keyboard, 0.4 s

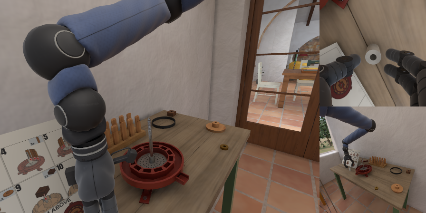R -137 342 245, 0 100 0, 39 0 -92, 42, tips 0 -33 177, 15 32 178, -15 32 178. Base. Camera 418, -1 31 95, 100 5 0

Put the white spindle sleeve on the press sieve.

> f21 x18 thumb 0 6 0 index 0 -5 0 middle 0 -5 0
